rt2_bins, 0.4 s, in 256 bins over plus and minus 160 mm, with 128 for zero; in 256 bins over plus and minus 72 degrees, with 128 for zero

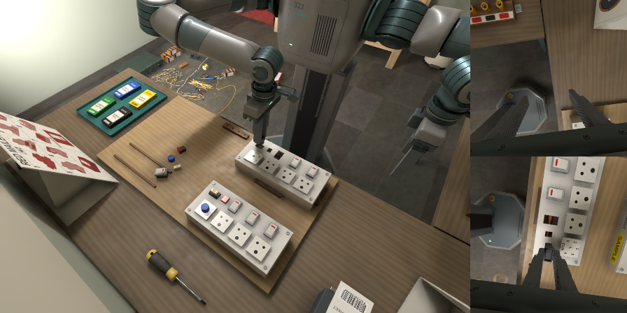R 463 32 111, 0 -1 -100, 100 1 0, 21. L 363 417 167, 0 0 -100, 100 0 0, 90. Base. Camera 950 320 727, -48 -39 -79, -60 80 -3

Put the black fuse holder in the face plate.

0 128 128 123 128 128 128 254 128 128 128 128 128 128 76 128 128 128
